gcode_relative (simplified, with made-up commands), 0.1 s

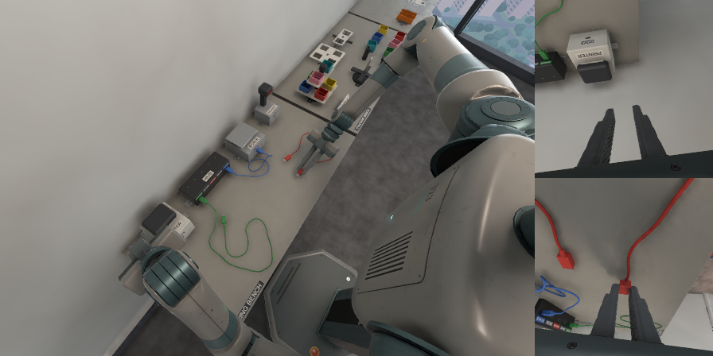R 398 -331 43, 17 67 -72, -97 24 -1, 17. L 588 251 311, 70 0 -71, -1 100 0, 30. Base. Camera 265 214 935, 23 -42 -88, -83 -55 4

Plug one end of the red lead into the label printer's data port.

T1 G91 G1 X7.0 Y21.9 Z2.6 A0.1 B0.0 C-3.3 S0.0
